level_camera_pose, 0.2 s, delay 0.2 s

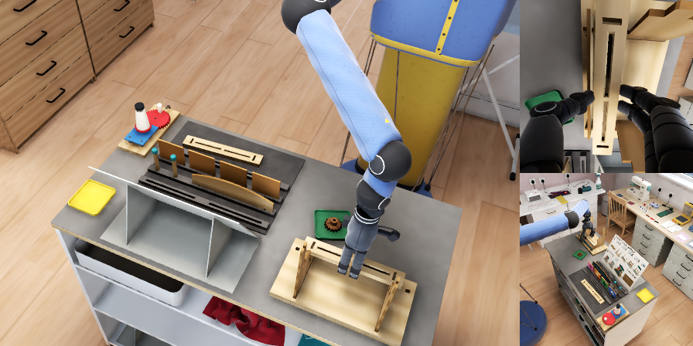R 276 1142 728, -1 100 -2, -41 -3 -91, 37, tips 0 -30 176, 15 29 178, -15 29 178. Base. Camera 2095, 2 74 67, 100 -3 0
R569786432499600498459497409037t500500500i500500500m500500500 B500500500

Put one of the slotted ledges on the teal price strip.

R569787432499600498459498409022t500515496i500488497m500489497
